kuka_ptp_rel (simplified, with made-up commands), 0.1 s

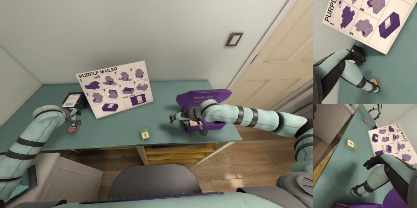R joints 43 66 -61 128 70 -54 20, 362 -143 114, 10 -4 -99, 41 91 1, 66, tips 13 0 105, 17 79 106, 3 79 105. L joints 2 50 0 119 54 -96 56, 408 418 118, -3 21 -98, -99 -16 -1, 71, tips 12 3 105, 18 -81 106, 3 -81 105. Torso joints 347. Base. Head -3 49. Camera 87 -6 623, 63 -3 -77, -5 -100 0

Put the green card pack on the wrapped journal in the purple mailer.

R: PTP_REL {A1 1.73, A2 -3.58, A3 -1.51, A4 -1.50, A5 0.96, A6 -0.07, A7 -3.60}
R: GRIP(66.6)
L: PTP_REL {A1 -0.04, A2 -0.23, A3 1.20, A4 -2.80, A5 -1.30, A6 -0.18, A7 1.86}
L: GRIP(71.5)
